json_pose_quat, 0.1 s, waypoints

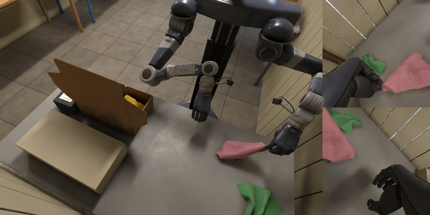R 373 42 901, 0 0 -100, 97 23 0, 36, tips 15 21 124, 21 72 125, 4 73 125, -13 73 121, -28 75 110. L 436 355 940, 0 0 -100, -98 21 0, 0, tips 13 -42 124, 21 -50 126, 5 -49 126, -13 -47 122, -28 -49 109. Base. Camera 918 31 1642, -55 -21 -81, -40 91 4
{"right": {"position": [0.373, 0.042, 0.901], "rotation": [0.001, 0.622, 0.783, -0.002], "gripper": 0.036, "thumb": [0.015, 0.021, 0.124], "index": [0.021, 0.072, 0.125], "middle": [0.004, 0.073, 0.125], "ring": [-0.013, 0.073, 0.121], "little": [-0.028, 0.075, 0.110]}, "left": {"position": [0.436, 0.355, 0.940], "rotation": [0.002, 0.627, -0.779, -0.001], "gripper": 0.000, "thumb": [0.013, -0.042, 0.124], "index": [0.021, -0.050, 0.126], "middle": [0.005, -0.049, 0.126], "ring": [-0.013, -0.047, 0.122], "little": [-0.028, -0.049, 0.109]}, "base": [0.000, 0.000, 0.000]}

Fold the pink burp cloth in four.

{"right": {"position": [0.372, 0.047, 0.900], "rotation": [-0.002, 0.629, 0.777, -0.001], "gripper": 0.037, "index": [0.021, 0.072, 0.126], "middle": [0.004, 0.072, 0.125], "little": [-0.028, 0.074, 0.110]}, "left": {"position": [0.436, 0.362, 0.936], "rotation": [0.002, 0.649, -0.761, -0.001], "thumb": [0.020, -0.079, 0.104], "index": [0.019, -0.029, 0.116], "middle": [0.005, -0.037, 0.120], "little": [-0.028, -0.050, 0.109]}}
